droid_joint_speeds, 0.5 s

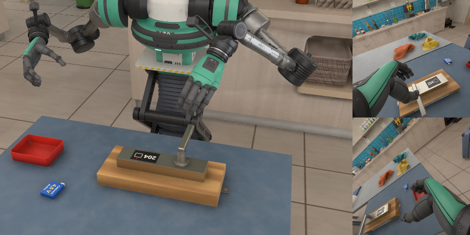R joints -20 38 43 138 79 -63 68, 415 -285 228, 34 86 -39, 86 -45 -24, 76, tips 15 2 125, 21 93 125, 4 93 125, -12 95 122, -28 96 107. L joints 47 54 -22 124 60 -78 51, 506 169 240, 8 -39 -92, -100 2 -9, 44, tips 15 -18 124, 21 -76 125, 4 -77 125, -12 -77 122, -27 -79 109. Torso joints 236. Base. Camera 1385 382 752, -82 -22 -53, -27 96 1

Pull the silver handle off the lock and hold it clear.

[0.44, 0.43, -0.80, -0.07, -0.22, 0.21, 0.04, 0.17, 0.000, 0.000, 0.000, 0.000, 0.000, 0.000, 0.000, 0.000, 0.000, 0.000, 0.000, 0.000, 0.000, 0.000, 0.000, 0.23, -0.08, -0.20, -0.29, 0.29, 0.00, -1.19, 0.58, -0.001, 0.001, 0.001, 0.000, 0.001, 0.001, 0.000, -0.001, 0.001, 0.000, 0.000, 0.000, 0.000, 0.000, 0.000, 0.000, 0.000, 0.000, 0.000]
